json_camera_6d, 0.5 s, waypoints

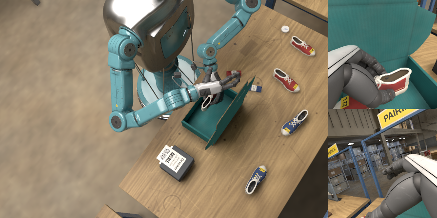R 230 -142 1315, 57 -64 51, 79 26 -55, 96, tips 15 -12 123, 21 106 124, 4 106 125. L 203 -40 1539, -29 75 59, -80 -53 28, 22, tips 15 -28 123, 21 -64 125, 4 -65 124. Base. Camera 2398, -12 -31 -94
{"right": {"position": [0.230, -0.142, 1.315], "rotation": [-0.220, -0.718, -0.661, 0.793, 0.263, -0.550], "gripper": 0.096, "thumb": [0.015, -0.012, 0.123], "index": [0.021, 0.106, 0.124], "middle": [0.004, 0.106, 0.125]}, "left": {"position": [0.203, -0.040, 1.539], "rotation": [-0.525, 0.393, -0.755, -0.800, -0.531, 0.281], "gripper": 0.022, "thumb": [0.015, -0.028, 0.123], "index": [0.021, -0.064, 0.125], "middle": [0.004, -0.065, 0.124]}, "base": [0.000, 0.000, 0.000]}

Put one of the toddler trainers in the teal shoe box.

{"right": {"position": [0.230, -0.142, 1.315], "rotation": [-0.221, -0.719, -0.659, 0.791, 0.263, -0.552], "gripper": 0.096, "thumb": [0.015, -0.012, 0.123], "index": [0.021, 0.106, 0.124], "middle": [0.004, 0.106, 0.125]}, "left": {"position": [0.198, -0.033, 1.544], "rotation": [-0.525, 0.398, -0.752, -0.802, -0.527, 0.280], "gripper": 0.007, "thumb": [0.019, -0.048, 0.117], "index": [0.020, -0.049, 0.119], "middle": [0.004, -0.059, 0.122]}, "base": [0.000, 0.000, 0.000]}
